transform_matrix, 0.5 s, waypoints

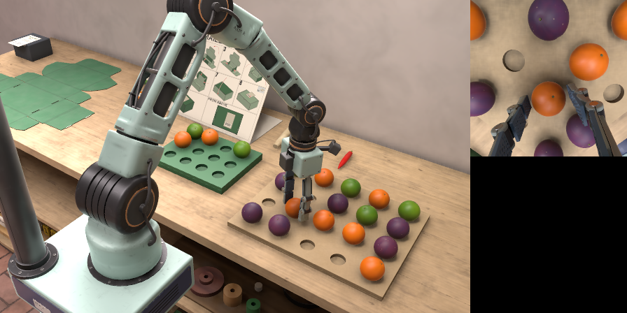R 474 -134 46, 0 1 -100, -52 -86 0, 65. Base. Camera -401 -537 842, 69 46 -56, 56 -83 0
matrix: 0.855 -0.518 -0.005 0.474 -0.518 -0.855 0.008 -0.134 -0.008 -0.005 -1.000 0.046; gripper: 0.065
base: 0.000 0.000 0.000

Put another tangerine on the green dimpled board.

matrix: 0.855 -0.518 -0.003 0.475 -0.518 -0.855 0.008 -0.134 -0.007 -0.006 -1.000 0.044; gripper: 0.048
